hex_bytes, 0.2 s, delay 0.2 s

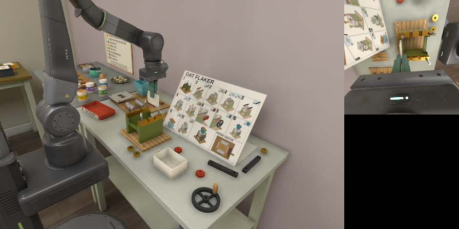R -75 371 888, 0 100 0, -75 0 -66, 3. Base. Camera 1431, 1 47 88, 100 -2 0

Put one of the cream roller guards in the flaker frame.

8047FE80D800800800FFF800800800
